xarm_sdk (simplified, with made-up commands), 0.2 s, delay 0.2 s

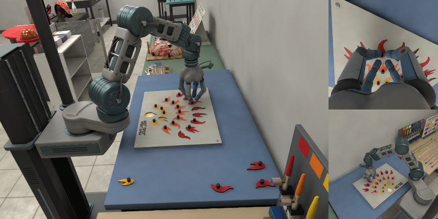R 517 200 52, 0 0 -100, -39 -92 0, 21, tips 0 -20 158, 20 0 157, 0 20 157, -20 0 158. Base. Camera 459 -831 642, -7 84 -53, 100 2 -9
arm.set_servo_cartesian([516.5, 199.9, 51.7, -179.9, 0.0, -23.1])
arm.set_gripper_position(111)
arm.move_thumb(0.0, -20.0, 157.6)
arm.move_index(20.1, 0.0, 157.1)
arm.move_middle(0.0, 19.9, 157.3)
arm.move_ring(-19.9, 0.0, 157.6)
base.move(0.0, 0.0, 0.0)

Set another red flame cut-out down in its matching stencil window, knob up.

arm.set_servo_cartesian([557.1, 114.3, 57.8, -180.2, -1.6, 5.1])
arm.set_gripper_position(110)
arm.move_thumb(0.0, -20.8, 157.7)
arm.move_index(20.3, 0.0, 157.0)
arm.move_middle(0.0, 19.8, 157.3)
base.move(-0.1, 0.0, 0.0)
